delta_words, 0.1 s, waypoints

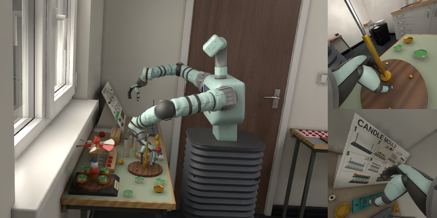R -154 466 2169, 0 100 0, -75 0 66, 60, tips 13 3 105, 20 76 105, 5 76 105. L -28 652 1561, -14 91 -40, -95 0 32, 37, tips 13 -15 104, 20 -65 106, 6 -64 105. Base. Camera 689, 2 23 97, 100 -9 0

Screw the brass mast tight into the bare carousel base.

R near 1 ccw 1 close 1t500500500i500500500m500500500 L left 1 tipaway 1 ccw 42 open 1t500500500i500500500m500501500 B500500500
